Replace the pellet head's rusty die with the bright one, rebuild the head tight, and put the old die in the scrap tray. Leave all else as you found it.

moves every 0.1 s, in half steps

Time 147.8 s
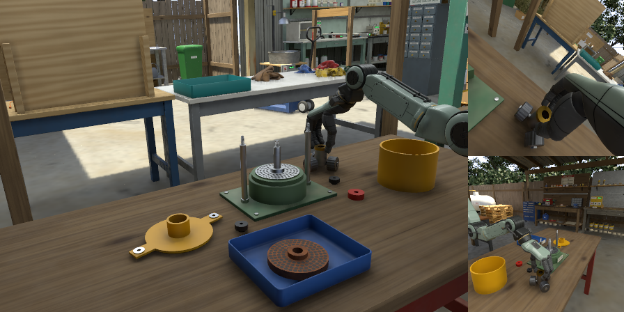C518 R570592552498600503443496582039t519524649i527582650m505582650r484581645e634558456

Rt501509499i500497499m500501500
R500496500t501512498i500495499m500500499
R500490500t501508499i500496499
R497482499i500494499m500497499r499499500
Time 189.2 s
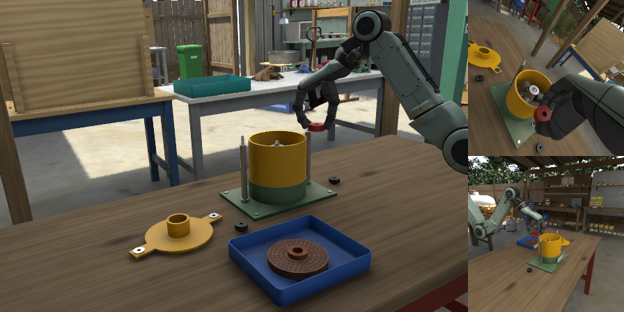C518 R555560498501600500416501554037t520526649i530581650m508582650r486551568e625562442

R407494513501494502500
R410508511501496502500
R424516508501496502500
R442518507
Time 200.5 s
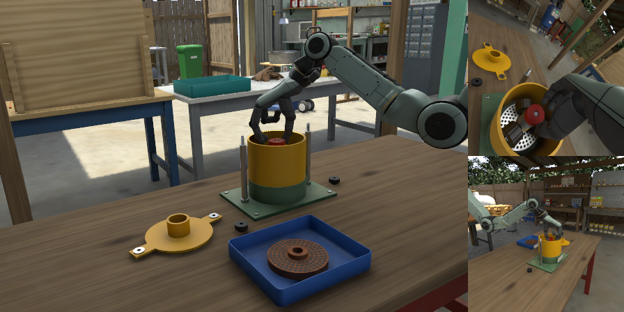C518 R528571507500600500403500525041t517524649i530586650m508582649r486548580e614551451

R481504417i500501500m500507502
R512504424t511511500
R538502469t508512499m501500500
R554500522t502503499m500499499
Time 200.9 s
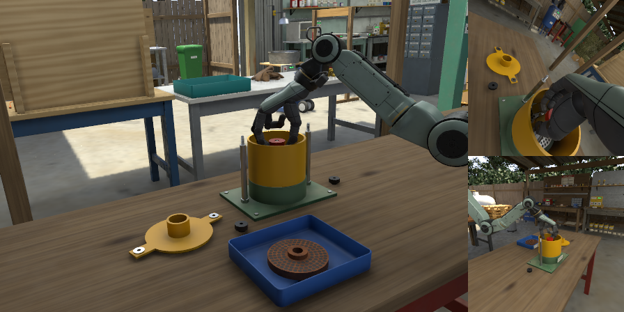C518 R529572494500600501403500525043t521526649i531587650m508588650r486548580e617557443

R544500570t499500500
R521502594m498491498
R488504573m498486498
R462502530t499499500i498490499m500496499
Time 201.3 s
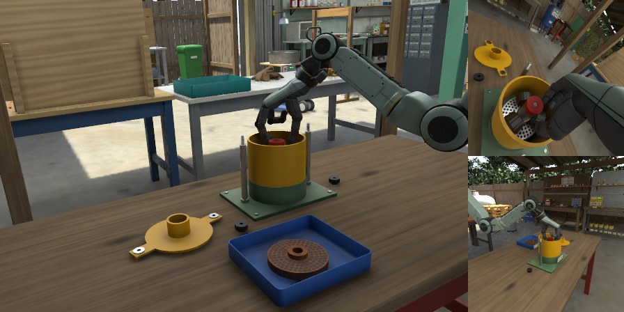C518 R532572510500600499403500525041t520526649i531588650m508583649r486548580e617552451

R448498472i500497500m500499500
R451500429i500499500m500507502
R481504417i500501500m500507502
R513504421t513509501
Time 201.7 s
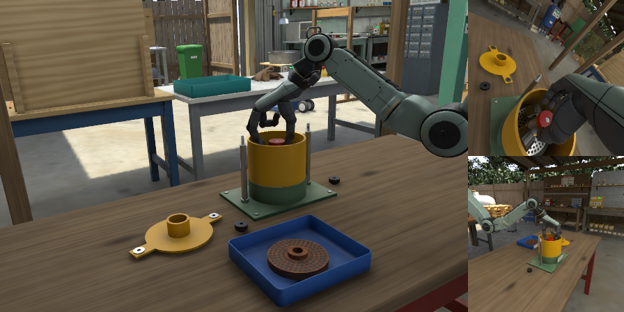C518 R527572497500600500403500525048t515520649i531586650m508587650r486548580e614554446

R538502465t512513500m500501500
R553500521t503504500
R541500569t499500500
R519502595m498491498
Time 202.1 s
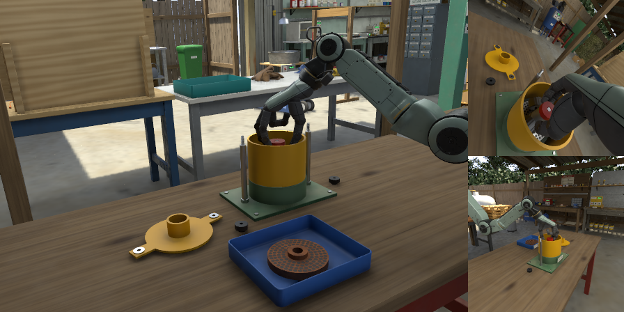C518 R533572499499600500403499523049t521527649i532589650m510599652r486548580e618557446

R489502579m498485497
R470500540i497491499
R475498480m500499500
R491500443i500499500m500507502
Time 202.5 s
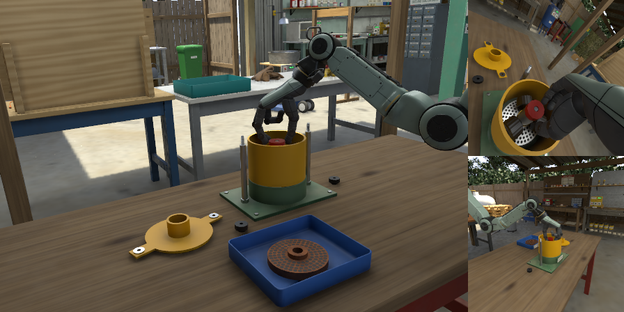C518 R530572506500600500403500525041t519526649i530586650m508584649r486548580e615552451

R499502453
Ri500501500
hold
hold
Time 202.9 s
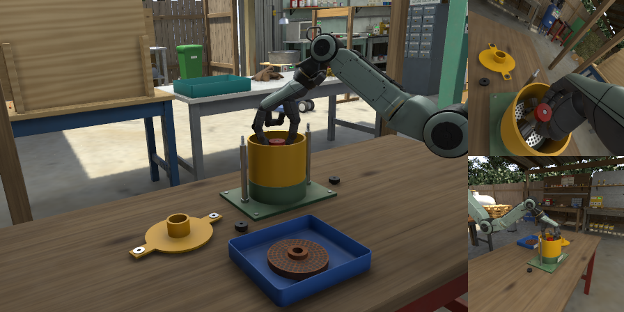C518 R530572502500600500403500525043t519525649i530587650m508587650r486548580e616554447

hold
hold
R499500498
R499500498
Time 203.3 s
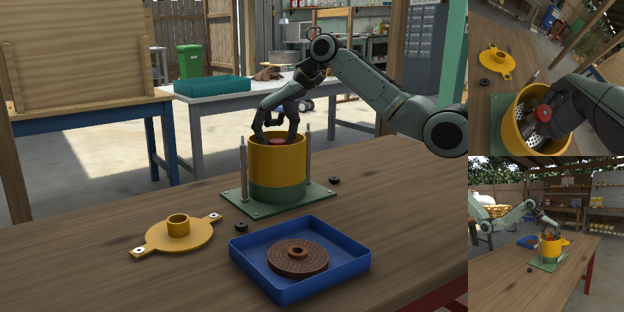C518 R530572502500600500403500525043t519525649i530587650m508587650r486548580e616554447

hold
R499500498t501500500
hold
hold
R500500500500502500500t500501500i500498500m500496500
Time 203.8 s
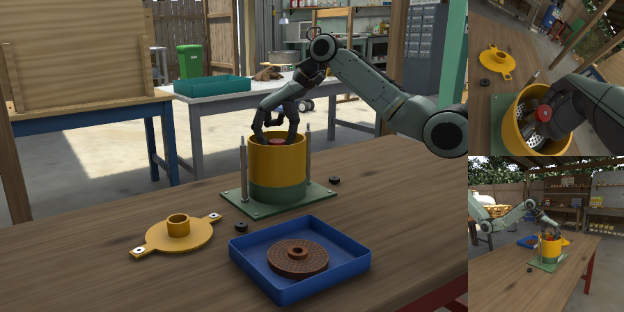C518 R530572502500600500403500525044t520525649i530587650m508587650r486548580e616554447

Ri500496500m500495500
R500500500500504500500m500495500
R500500500500506500500i500496500m500499500
R500500500500506500500i500496501
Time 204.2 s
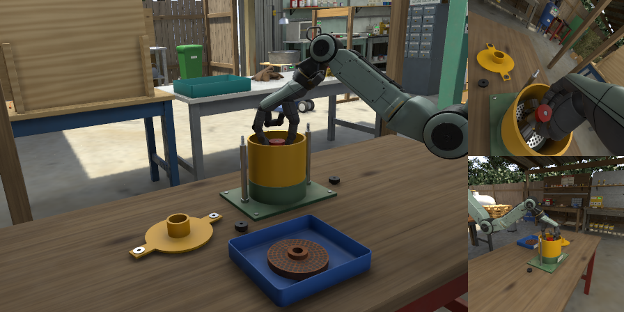C518 R530572502500600500404500528040t519525649i530583650m508584650r486548580e616555446

R500500500500510500500
R500500500500524500500t500505499i500500499m500497499
R500500500500542500500t501513498i500497498m499493498r500501497
R502500499500560500500t502520496i499493498m499489497r500500496
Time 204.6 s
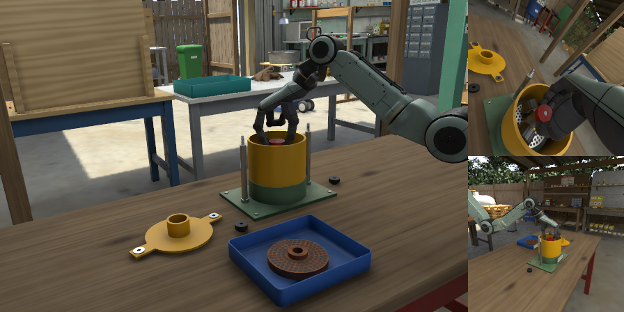C518 R530572502500600500411500546038t518526648i531582649m508583650r486548579e616556443

R502500499500572500500t503521495i499492498m499489496
R499498498502580499500t505520495i498490498m500488496r500500497
R500498500502582499500t509519496r500500497
R501498502502582499500t512519496r500500497
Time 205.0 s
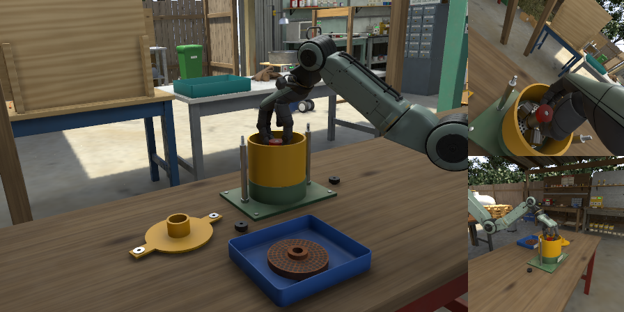C518 R529572502499600500451500587034t510529647i531581649m509583650r486549575e611557436

R502498499501582497500t515519496r500501497
R498498497501574497500t516520496r500501497
R493498495500544500500t518519496i498489497m499492497r500501497
R488496495500514500500
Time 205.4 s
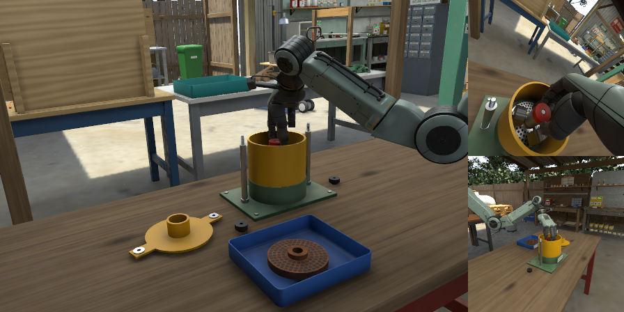C518 R531572502500600500498500600031t510530647i531582650m508578648r486549571e604552434

R488496495t520519496i498488497m499495499r500501497
hold
R487498493t514513498i498491498m500497499r500501499
Rt504504500i500497500m500499500r500500501
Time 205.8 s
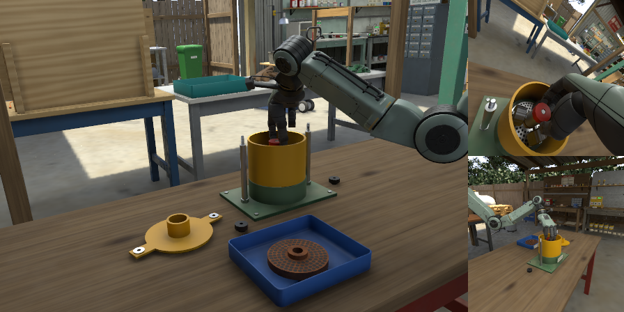C518 R531572502500600500499500600031t511530647i531582650m507577649r486550568e604552434

R486500496t499500500i501500500m501500500r500499502
R489500497t500499500m500501500
R489498497t501499500i500501499
R489500497t502499500m500501499
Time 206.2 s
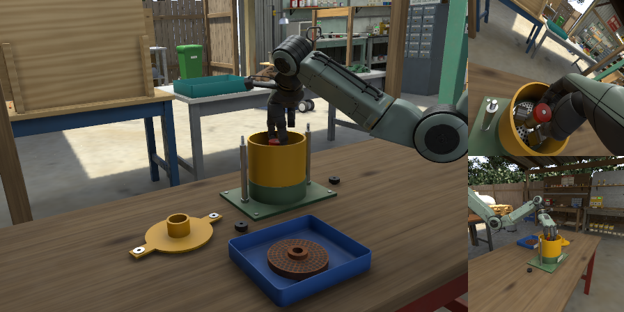C518 R531572502500600500500500600035t509528647i532584650m507580649r486550570e603552434

Rt502497500i499503500m501502499
Rt505493500i499507500m501508499r500499503
R498496497t508488501i499509501m501513500r500499506
R499488498t507488501i500511500m501517500r500499507
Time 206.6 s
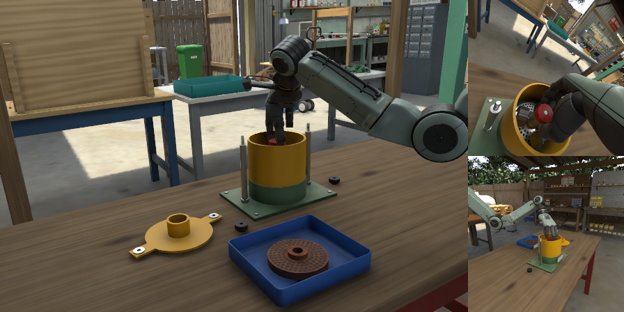C518 R530572502500600500500500600049t514522648i531590650m508589649r486549573e603551434

R500480500t505489501i500511500m501513501r500500506
R500466500t503491501i500511500m500510501r500500504
R499458498i500507500
R494460494500498500500t501497500m500502500
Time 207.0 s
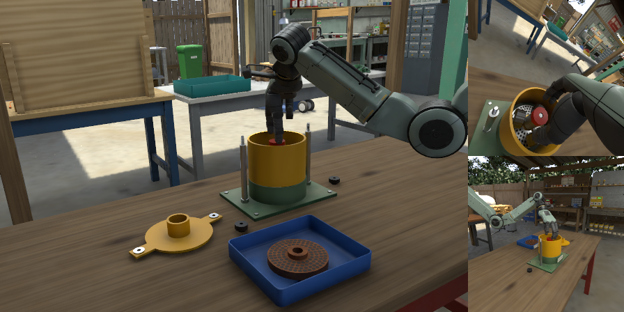C518 R530565501500600500499500600075t519509649i531603650m508603650r486548579e601549435

R484464488500494500500
R471462477500490500500
R456462463500486500500
R439466449500480500500
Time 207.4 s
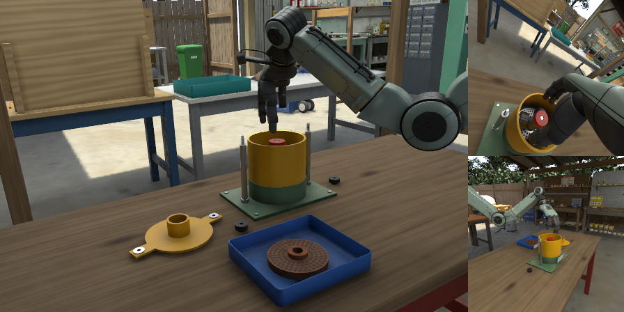C518 R523556496500600500492500600076t519509649i531604650m509603650r486548579e596545434

R428472442500474500500
R425484439500472500500
R424500437500470500500
R424516437498468501500
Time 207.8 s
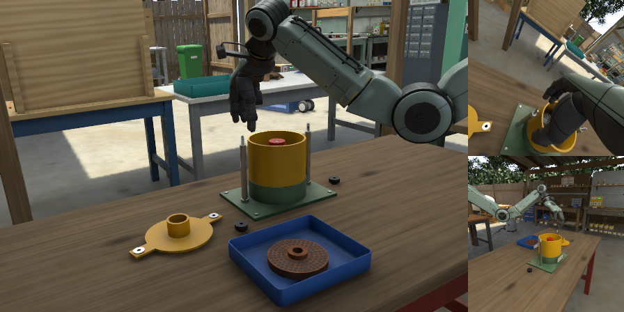C518 R507553483501600500471500596076t519508649i531604650m509603650r486548579e589540429

R426528438498468501500
R430538441501468502500
R432548444501468502500
R436556447499468503500
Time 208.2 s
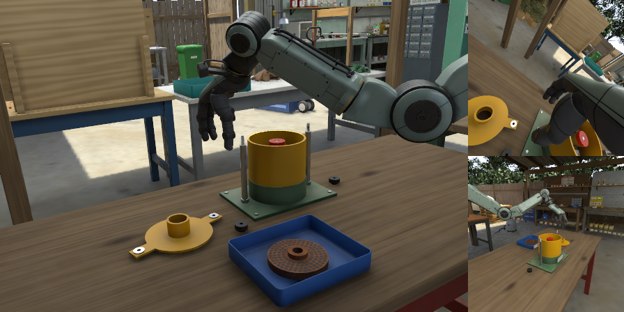C518 R491561470501600501448500586076t519508649i531604650m509603650r486548579e585538424

R439562449499468503500
R442568454499470503500
R445572455499472503500
R450574459499474503500
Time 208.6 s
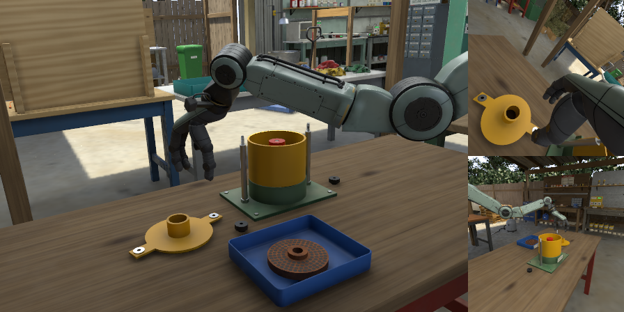C518 R477576459501600500430500571076t519508649i531604650m509603650r486548579e583536420

R454574464499476503500
R465566469499482503500
R474552478499488503500
R483536486499492503500
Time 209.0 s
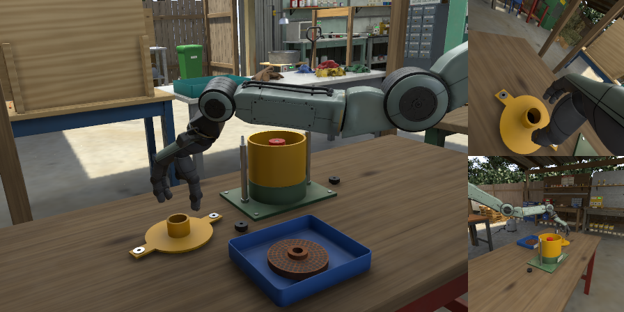C518 R469589452501600500421501561076t519508649i531604650m509603650r486548579e580531419

R490520494
R497510499501498502500
R500504500
hold
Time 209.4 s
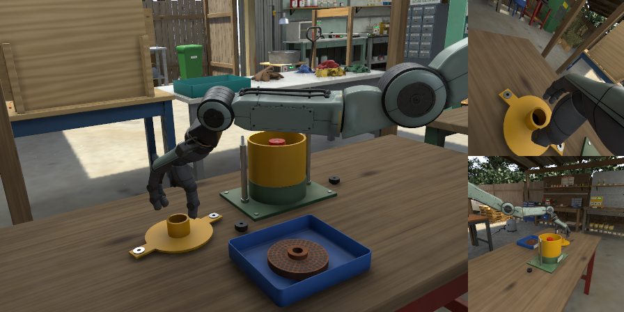C518 R467593450500600501419500558076t519508649i531604650m509603650r486548579e579529419

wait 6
R501500502
hold
R501500502
hold
hold
Rt500501500
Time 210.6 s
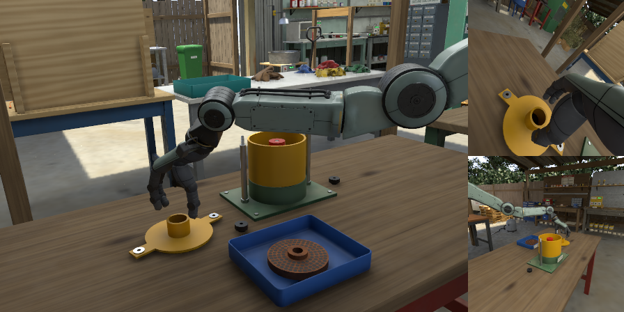C518 R468593451500600500419500558076t519508649i531604650m509603650r486548579e579530419

R500504500t500504500i500497500m500496500
R500510500t500505500i500496500m500495500
R501520502t500505500i500496500m500495500
R499528503500502500500t500504500i500495500m500495500
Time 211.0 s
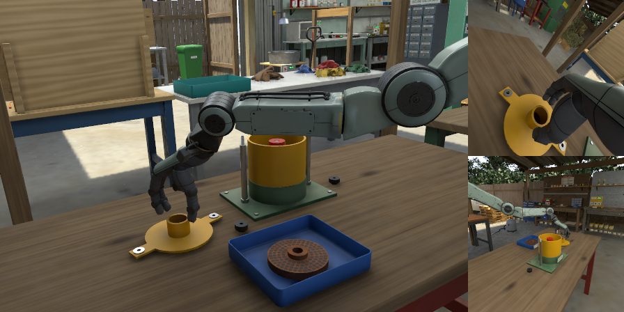C518 R468596451500600500419500559067t519513649i531600650m508599650r486548579e579529419

R498532501t500504500i500495500m500495500
R499530498t500504500i500495500m500495500
R502524499t500504500i500495500m500495500
R500514500t500504500i500495500m500495500
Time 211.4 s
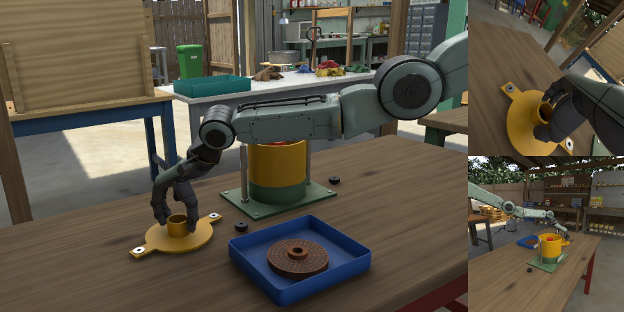C518 R468602451500600500419500559057t520518649i531594650m508592650r486548579e577526419

Rt500504500i500495500m500495500
Rt500504500i500495500m500495500
Rt500504500i500494500m500495500
Rt500504500i500494500m500495500
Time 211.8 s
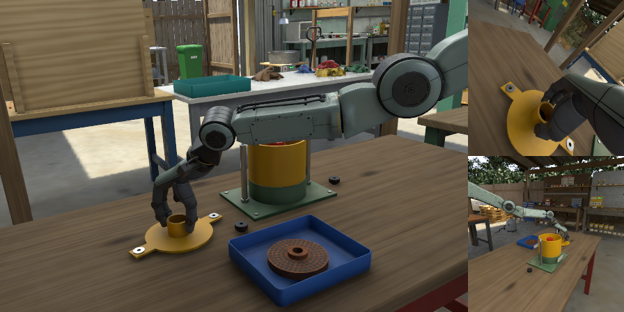C518 R467603451500600500419500559048t520521649i531588650m508587650r486548579e577525419

Rt500499500i500494500m499500500
Rt500507499i499496499m500497499
Rt501522495i499490497m499490496r500500497
Rt503537490i498484495m500484494r500500496
Rt504538489i498482495m499483494
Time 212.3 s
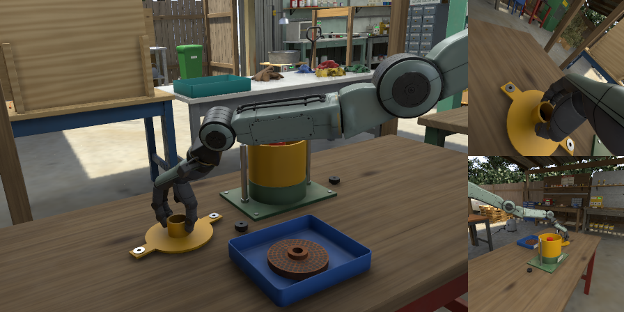C518 R468603451500600500419500559043t519524648i531585650m508585649r486548576e577525419

R501490502t504538488i498481495m500482494r500500497
R501480502t504538489r500500497
R503464498r500500497
R510454494500502500500i497481495r500501497
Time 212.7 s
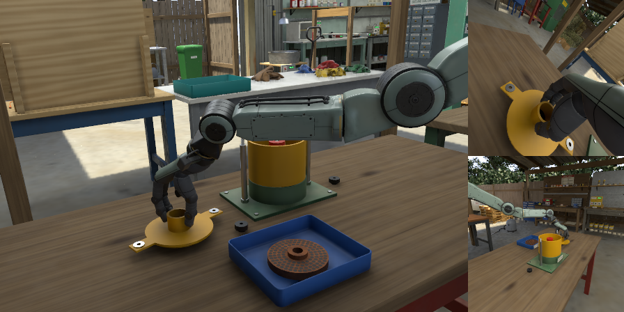C518 R468598451500600500419500559042t520524649i532585650m508585649r486548573e579529419

R517446493m499482494r500501497
R522438494498502501500
R528432496499504498500r500501497
R536422498499506498500
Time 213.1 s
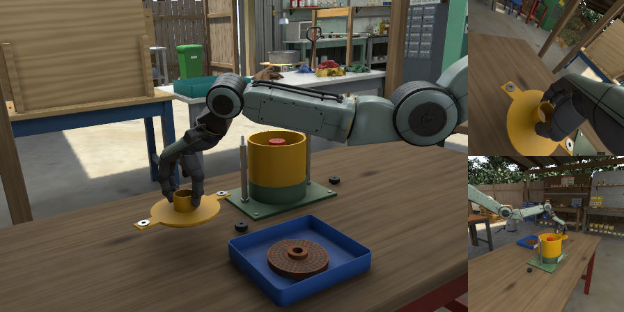C518 R473586450500600500421500561042t520524649i532585650m508585649r486550570e584537417

R541414500500506500500
R549412505500506500500r500502499
R553410512499506498500
R558412522499506498500
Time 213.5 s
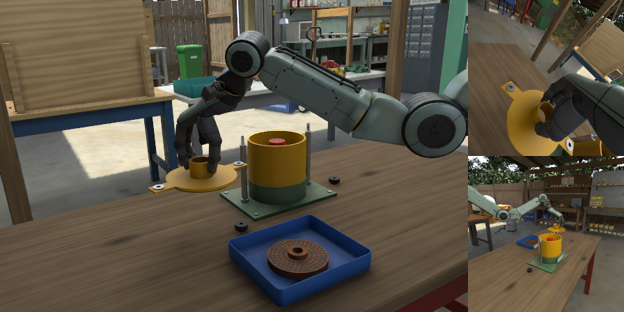C518 R483568451499600500424499565042t520524649i532585650m508585649r486552568e588543418

R561418530501508497500
R565428539501508497500
R568434547499508498500
R569446558499508498500
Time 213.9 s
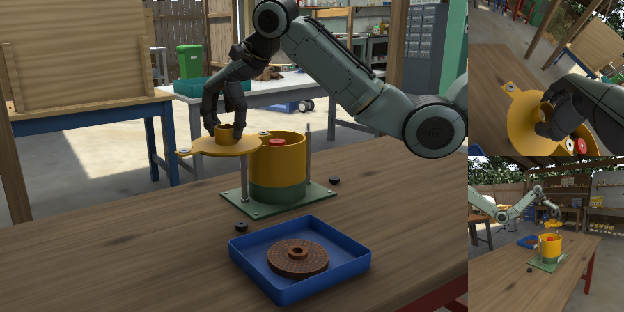C518 R499550460499600500428499570042t520524649i532585650m508585649r486552568e591545422

R568456565499508498500
R568470572499508498500
R565482578501508497500
R563496584501506497500
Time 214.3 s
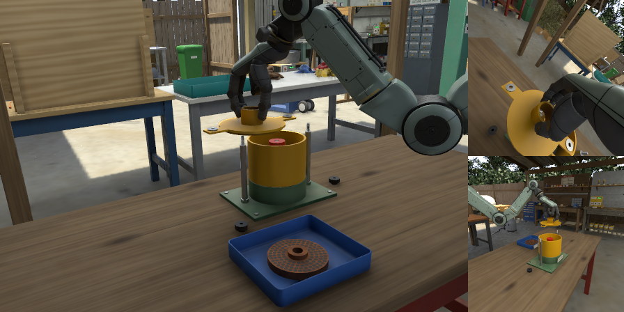C518 R514545477499600500432499574042t520524649i532585650m508585649r486552568e595546430

R560504586499506498500
R554514584499506498500
R549520580500506500500
R541522569502506499500
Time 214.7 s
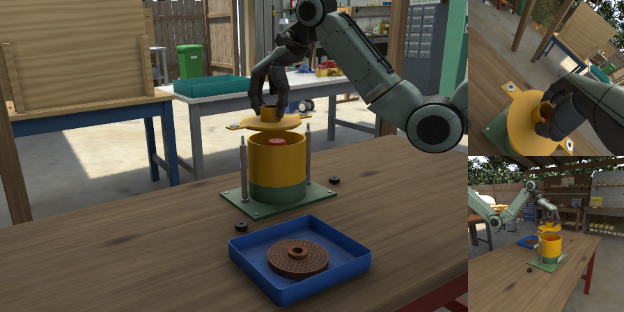C518 R525549493500600499435500576042t520524649i532585650m508585649r486552568e603549440

R528520553
R517514534
R511508519500502500500
R505502509
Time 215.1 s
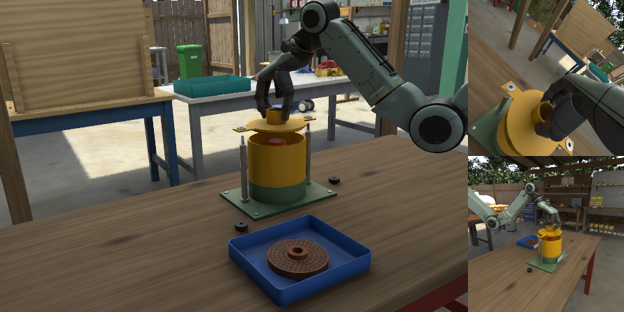C518 R529553502500600499437501578042t520524649i532585650m508585649r486552568e606550443

hold
hold
hold
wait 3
R502500499
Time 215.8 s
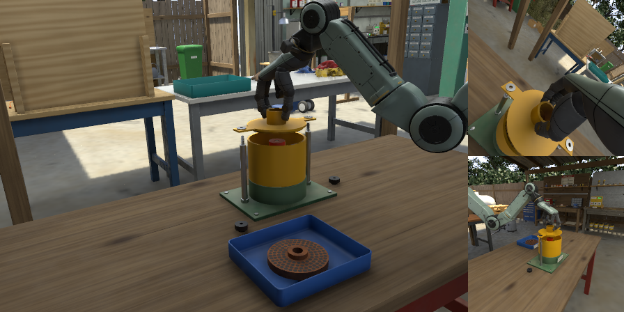C518 R530553502500600500437500578042t520524649i532585650m508585649r486552568e606550443

R502504499501498502500
R502508499
R502512499
R502512499
